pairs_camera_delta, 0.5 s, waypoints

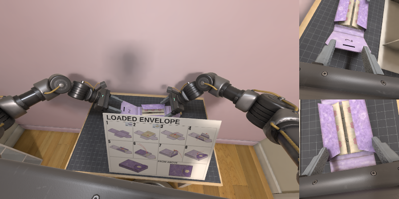R 80 60 754, -62 49 61, -4 -80 60, 93. L -161 35 706, 77 37 53, 4 80 -61, 56. Base. Camera 673, 0 -61 -80

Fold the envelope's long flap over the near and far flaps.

R: position x=+0 y=+5 z=+5 rotation rx=-0.7 ry=+0.0 rz=+0.0 | L: position x=-37 y=+28 z=+35 rotation rx=+0.0 ry=+0.1 rz=+0.1 | base forward=+0 left=+0 turn_left=+0.1
